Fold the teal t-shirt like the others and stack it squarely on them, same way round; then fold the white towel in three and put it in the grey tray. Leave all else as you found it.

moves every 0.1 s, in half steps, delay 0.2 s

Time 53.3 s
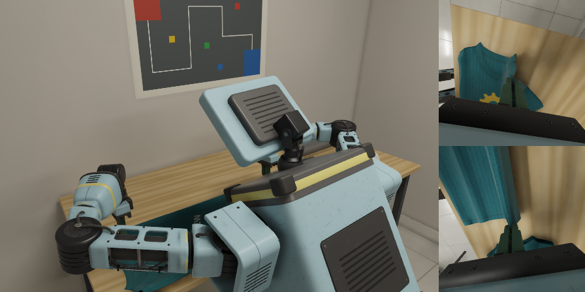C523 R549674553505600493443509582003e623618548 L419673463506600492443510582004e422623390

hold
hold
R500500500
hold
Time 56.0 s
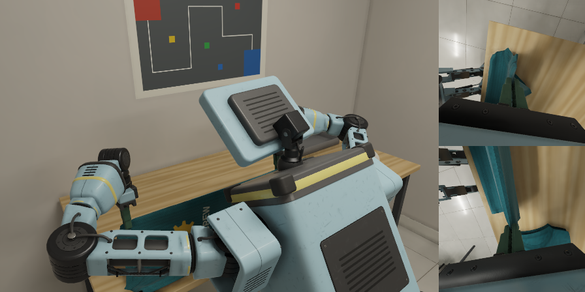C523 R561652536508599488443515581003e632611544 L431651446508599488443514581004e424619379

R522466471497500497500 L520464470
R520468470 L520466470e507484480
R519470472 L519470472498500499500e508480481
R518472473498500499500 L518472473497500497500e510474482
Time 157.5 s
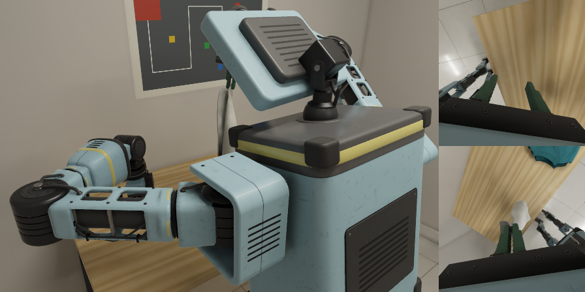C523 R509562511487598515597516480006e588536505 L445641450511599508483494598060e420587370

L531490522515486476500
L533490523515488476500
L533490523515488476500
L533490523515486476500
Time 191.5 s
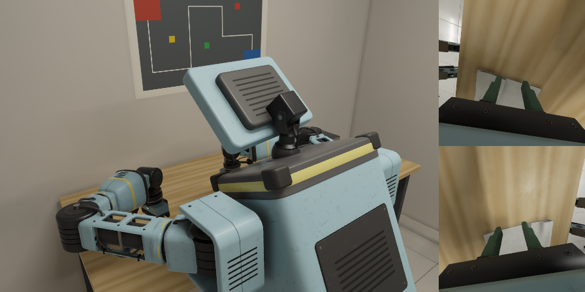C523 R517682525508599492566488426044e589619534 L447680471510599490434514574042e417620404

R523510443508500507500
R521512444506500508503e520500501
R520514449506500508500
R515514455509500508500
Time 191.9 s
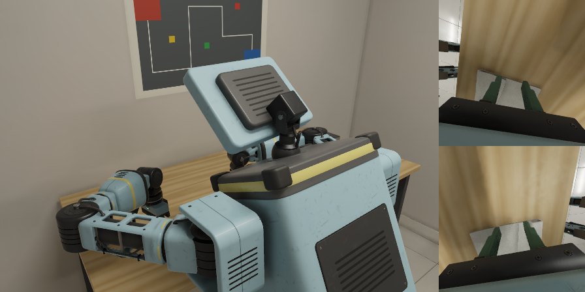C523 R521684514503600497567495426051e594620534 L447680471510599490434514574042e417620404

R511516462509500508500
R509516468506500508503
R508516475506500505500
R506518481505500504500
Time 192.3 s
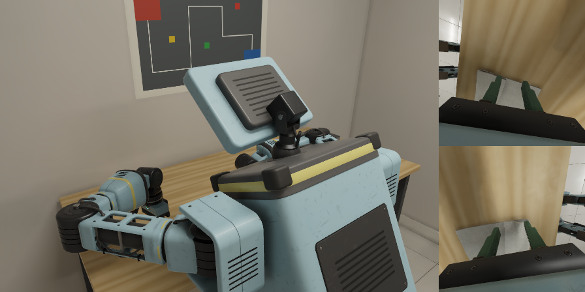C523 R524688504496600504567505426054e596622534 L447680471510599490434514574042e417620404

R502520483503500503500e503534497
R502524486503500503500e507556492
R502524489e503554490
R502524491502500501500e505542491
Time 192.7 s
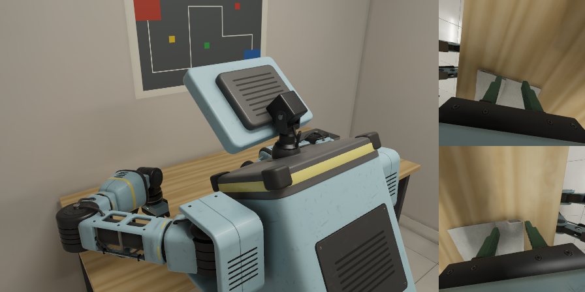C523 R525691501494600507566509426054e596629533 L447680471510599490434514574042e417620404

R500520494502500501500e502528494
R498514499
R500508500
hold
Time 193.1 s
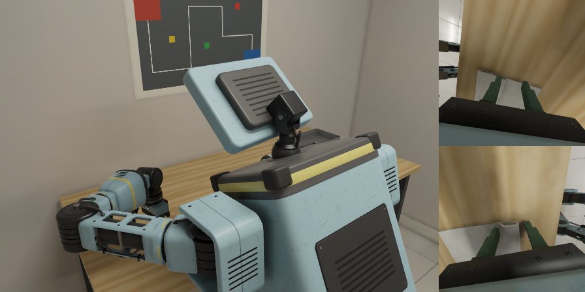C523 R525696499493599508566510426054e597636532 L447680471510599490434514574042e417620404

hold
hold
R497502500500500500496
R497502500500500500492
R499502502
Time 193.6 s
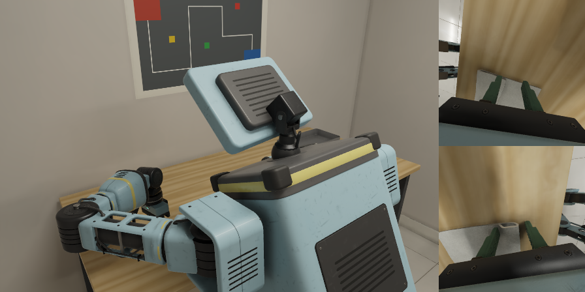C523 R525697499493599508566510426054e597636532 L447680471510599490434514574042e417620404

R499502502500500500495
R499500502
R497500500500500500495
R496500502
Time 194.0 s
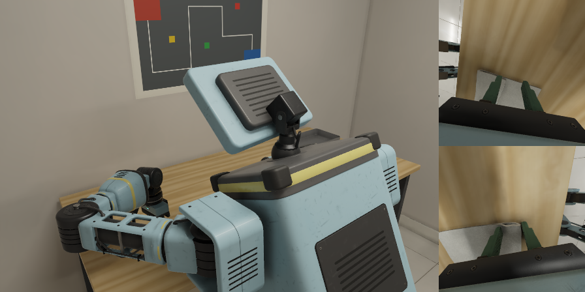C523 R525697499493599508566510426041e596636532 L447680471510599490434514574042e417620404

R497500503500500500495
R497500503
R497500503500500500496
R497498503
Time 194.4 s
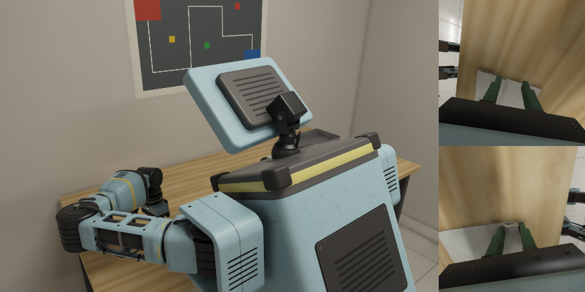C523 R524697500493599508566510426031e596636532 L447680471510599490434514574042e417620404

R496498505500500500495
R496500505
R497500503500500500496
R497500503
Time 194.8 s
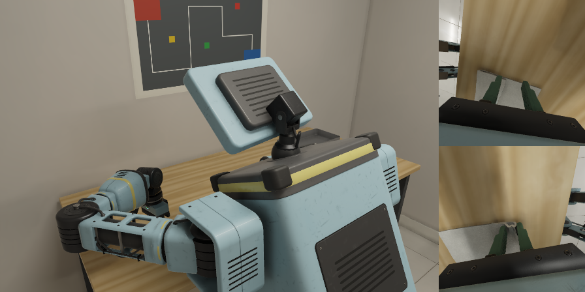C523 R523697501493599508566510426022e596636532 L447680471510599490434514574042e417620404

R497500503502500501495
R497500503
R499500502500500500493
R499498502500500500493
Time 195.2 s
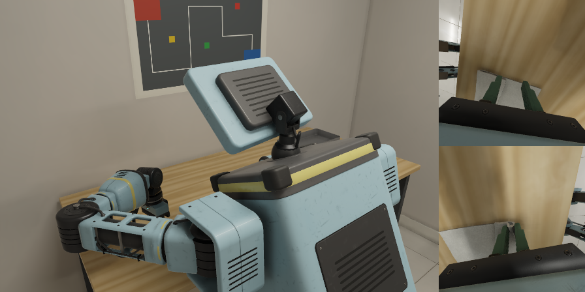C523 R523697501492599508566511426014e596636532 L447680471510599490434514574042e417620404

hold
R500500503
hold
hold
hold
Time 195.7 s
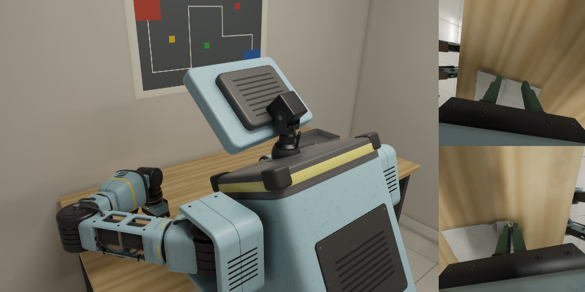C523 R523696502492599508566511426007e596636532 L447680471510599490434514574042e417620404

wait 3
R501492498498500499500
R501484498
R501482498
R501482498
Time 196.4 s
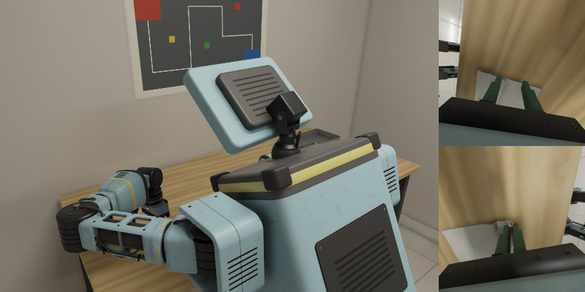C523 R523694502493599508566510426007e596635532 L447680471510599490434514574042e417620404

R500482500
R499484502
R497486503
R493486505
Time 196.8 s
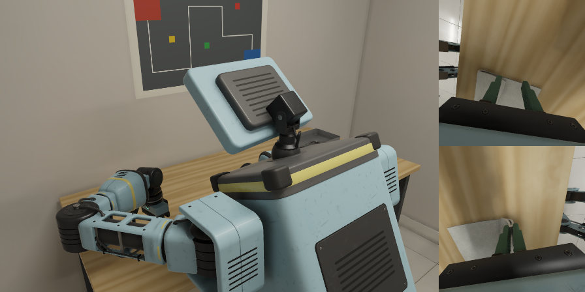C523 R523691502493599508566511426007e596633532 L447680471510599490434514574042e417620404

R488486511502500501500
R486488517503500503500
R484492518
R484494518503498503500
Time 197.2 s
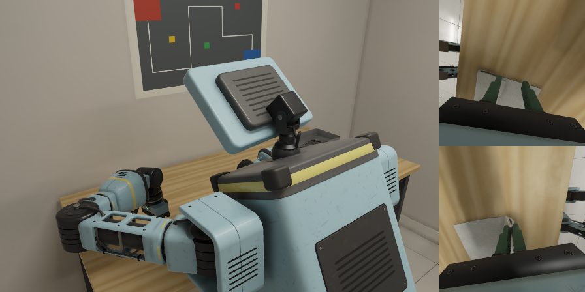C523 R521688504492599509566512426007e595632533 L447680471510599490434514574042e417620404

R486498517505498504500
R487500515505500504500e494492500
R487504515505500504500
R486506517505500504500
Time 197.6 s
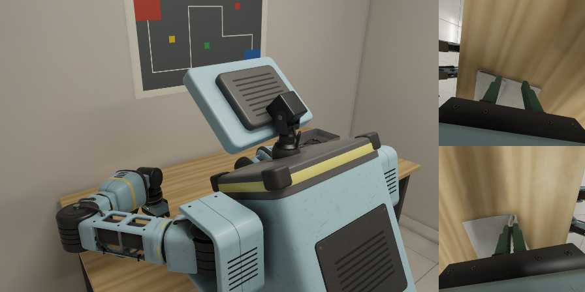C523 R517687508489599512566516427007e594631533 L447680471510599490434514574042e417620404

R487508515505500504500
R488508514505500504500
R492506509503500503500
hold
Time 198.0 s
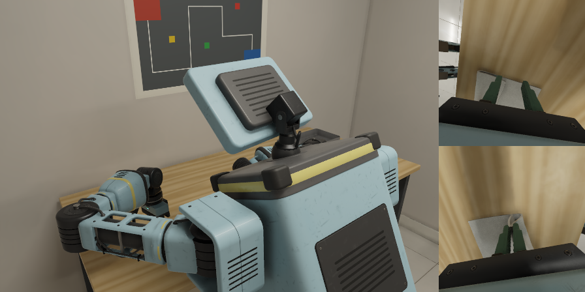C523 R514689511487598515565520427007e593631533 L447680471510599490434514574042e417620404

hold
hold
R496496505502500501500
R494492510503500503500
R491490513503500503500
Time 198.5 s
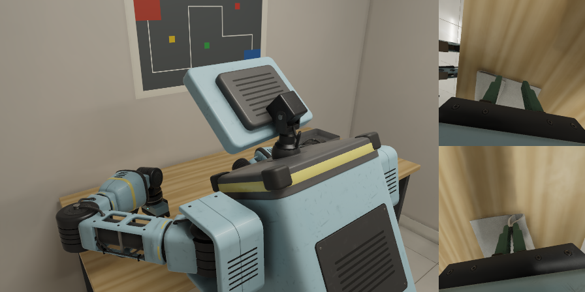C523 R514689512486598515565521427007e593631533 L447680471510599490434514574042e417620404

R488490516505500504500
R488494516505500504500
R488498516506500505500
R487498515506500505500
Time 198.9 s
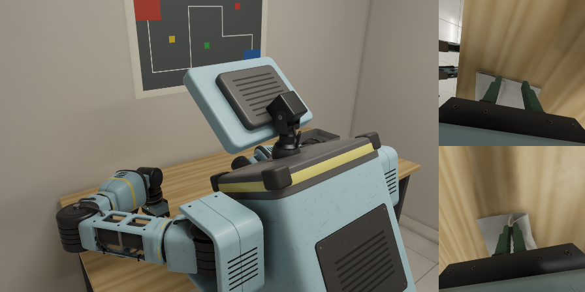C523 R512687515484597518565524428007e592630533 L447680471510599490434514574042e417620404

R488500514506500505500
R491500513506500505500
R494502510505500504500
hold
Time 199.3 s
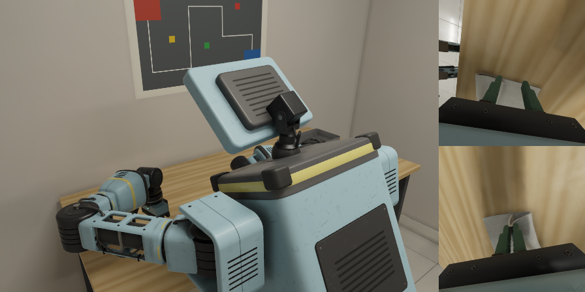C523 R509687518480595522564530429007e592631533 L447680471510599490434514574042e417620404

R499500502
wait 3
R500502497502500501500
R502506494503500503500
R504510493503500503500
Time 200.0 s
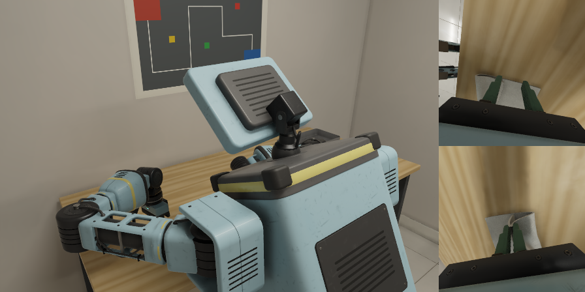C523 R509687519479595524563531429007e592631533 L447680471510599490434514574042e417620404

R504508493505500504500
R504508493503500505500
R505508491503500505500
R508508491505500504500
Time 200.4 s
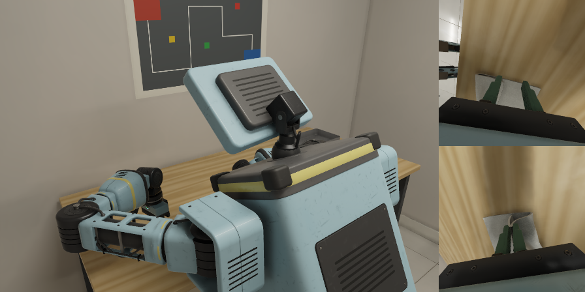C523 R509689517476594526562535430007e594633532 L447680471510599490434514574042e417620404

R509508489506500505500
R508508488506500505500e508520494
R508508488505500504500e508526494
R506508490506500505500e508522494
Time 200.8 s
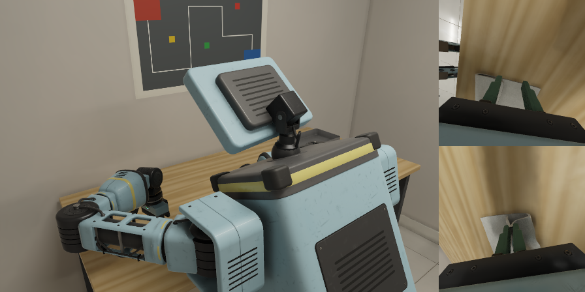C523 R511691515473592529561540432007e595635532 L447680471510599490434514574042e417620404

R506508490506500505500e508520494
R506506490505500504500e508520494
R509506489503500503500e509524492
R509506489503500503500e509526492
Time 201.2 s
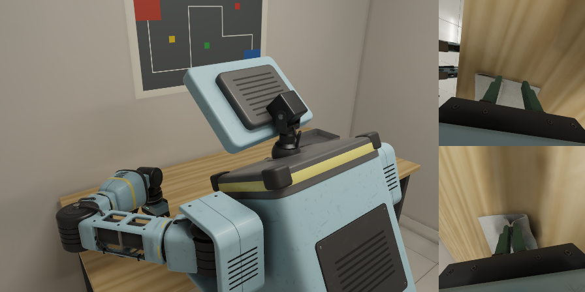C523 R513693512470590533560544433007e597640530 L447680471510599490434514574042e417620404

R508506491505500504500e509524492
R508506491505500504500e508524491
R508506491503500503500e509522489
R509508489503500503500e509520489
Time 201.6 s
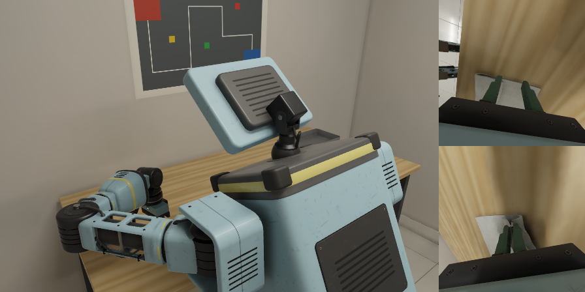C523 R515694510468588535559548434007e599646529 L447680471510599490434514574042e417620404

R508506491505502504500e508518491
Re504512495
hold
R500500500
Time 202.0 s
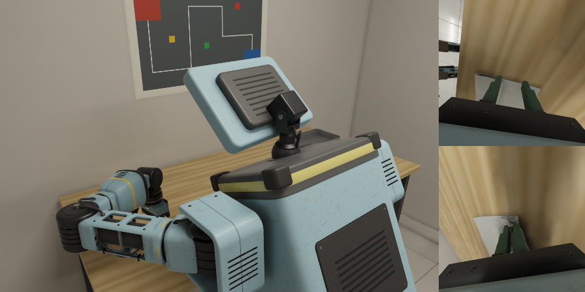C523 R516695508467587537557550435007e601649527 L447680471510599490434514574042e417620404

hold
hold
R501502498495498496500
R503502497492498491506
R504502498489500488500
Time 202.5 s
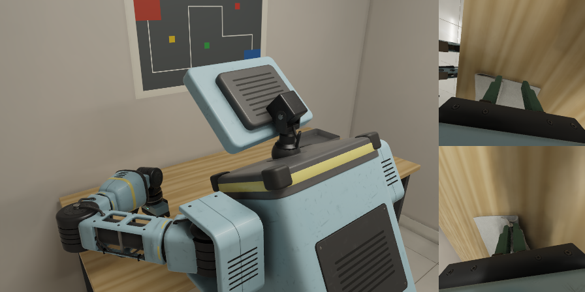C523 R516695508468588535559547434007e601649527 L447680471510599490434514574042e417620404

R504502498488500490511
R503502497489500491500
R504502495489498491505
R504500495488498490500
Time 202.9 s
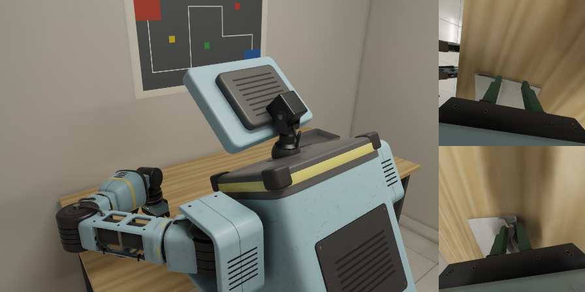C523 R517695507476593527562537431025e599648527 L447680471510599490434514574042e417620404

R503500497488500490505
R503502497491500489500
R504502495491500489505
R504502495488500490500
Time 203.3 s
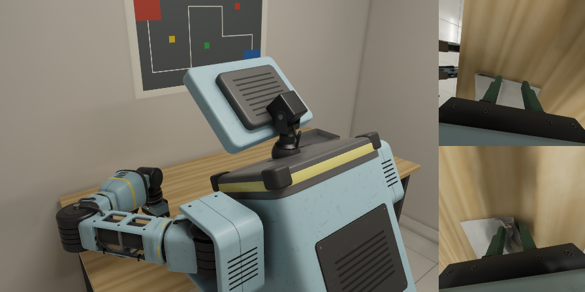C523 R518696506482596520565527429030e598647528 L447680471510599490434514574042e417620404

R504502495488500490505
R504502495489500491500
R504502495489500491505
R503502497488500490500
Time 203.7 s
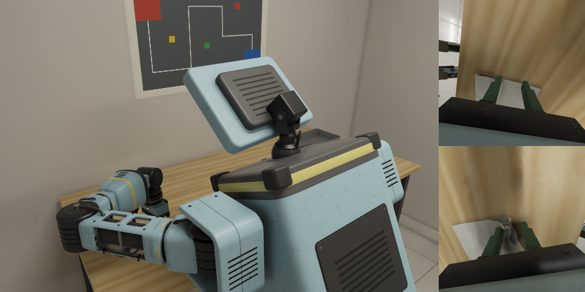C523 R519696505490599512567516427040e596647528 L447680471510599490434514574042e417620404

R503502497488500490505
R504502495488500490500
R504502495489500491509
R505502494
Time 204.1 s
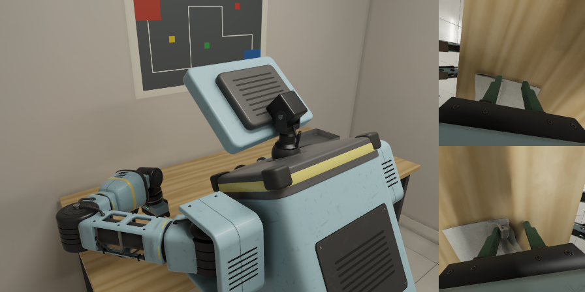C523 R520696505497600503567504426050e594647528 L447680471510599490434514574042e417620404

R507500492500500497509
R508500494e503494503
R505498494
R503494497
